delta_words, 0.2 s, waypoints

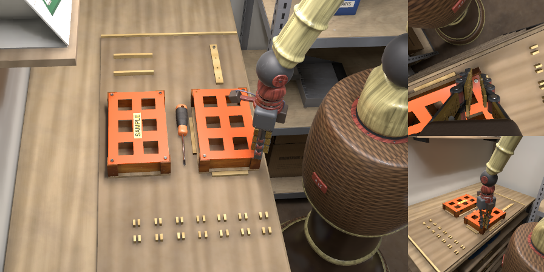R 203 1118 934, 1 100 0, -25 0 -97, 15. Base. Camera 1208, 4 75 66, 100 -5 0

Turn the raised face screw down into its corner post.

R right 1 down 2 away 2 ccw 11 B501500500
